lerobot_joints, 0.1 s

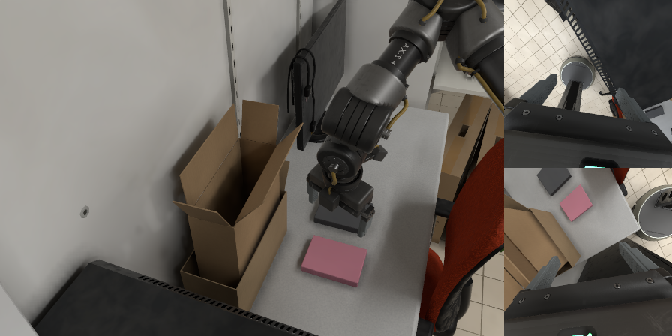R joints -1 122 -18 129 -69 9 103, 262 -580 1173, -13 -20 -97, -41 90 -13, 110. L joints 144 -15 -131 94 -26 48 -152, 453 -63 1278, 0 0 -100, 0 -100 0, 110. Torso joints 892. Camera 624 -58 1832, -26 -71 -65, -92 38 -5
{"right_j1.pos": -1.3, "right_j2.pos": 122.0, "right_j3.pos": -17.6, "right_j4.pos": 129.4, "right_j5.pos": -68.7, "right_j6.pos": 8.9, "right_j7.pos": 102.6, "right_grip.pos": 100, "left_j1.pos": 144.0, "left_j2.pos": -15.4, "left_j3.pos": -131.2, "left_j4.pos": 94.0, "left_j5.pos": -26.5, "left_j6.pos": 47.8, "left_j7.pos": -151.9, "left_grip.pos": 100, "t1.pos": 892.4}

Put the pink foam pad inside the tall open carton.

{"right_j1.pos": 5.8, "right_j2.pos": 121.0, "right_j3.pos": -31.1, "right_j4.pos": 131.3, "right_j5.pos": -68.1, "right_j6.pos": 0.7, "right_j7.pos": 92.4, "right_grip.pos": 100, "left_j1.pos": 144.1, "left_j2.pos": -15.4, "left_j3.pos": -131.1, "left_j4.pos": 94.0, "left_j5.pos": -26.5, "left_j6.pos": 47.8, "left_j7.pos": -151.9, "left_grip.pos": 100, "t1.pos": 891.9}
